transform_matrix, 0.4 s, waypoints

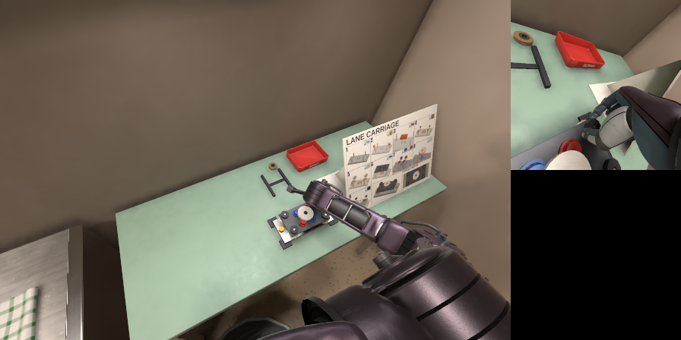R 405 -407 58, 1 0 -100, 52 -85 0, 7, tips 17 26 104, 16 54 105, 6 38 53, -8 36 47, -19 36 43. Base. Camera 119 -36 754, 56 -27 -78, -44 -90 0
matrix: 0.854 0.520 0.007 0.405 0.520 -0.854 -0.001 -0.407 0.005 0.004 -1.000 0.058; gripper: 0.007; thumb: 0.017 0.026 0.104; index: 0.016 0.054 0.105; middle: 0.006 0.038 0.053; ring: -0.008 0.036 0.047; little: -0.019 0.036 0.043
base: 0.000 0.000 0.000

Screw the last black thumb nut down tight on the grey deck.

matrix: 0.849 0.528 0.003 0.403 0.528 -0.849 -0.007 -0.408 -0.001 0.008 -1.000 0.060; gripper: 0.022; thumb: 0.015 0.013 0.104; index: 0.013 0.066 0.105; middle: 0.006 0.037 0.056; ring: -0.008 0.036 0.049; little: -0.018 0.035 0.043
